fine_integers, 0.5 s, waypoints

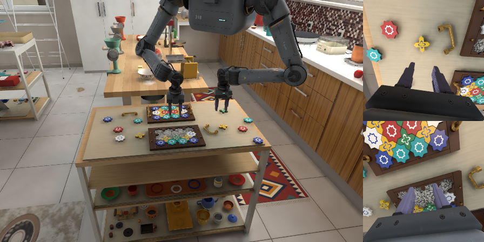R 241 -102 110, 0 0 -100, -62 78 0, 45. L 43 85 116, 0 0 -100, 61 -79 0, 45. Base. Camera 1216 620 785, -70 -49 -51, -58 81 2
24139,-10190,11000,-10314,29672,-26,4512,4316,8494,11606,29705,10190,-48,4515,0,0,0

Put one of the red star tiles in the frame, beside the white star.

24158,-10170,11005,-10316,29677,-39,4512,1585,20197,6094,25811,17892,2,5215,-24,-25,-1
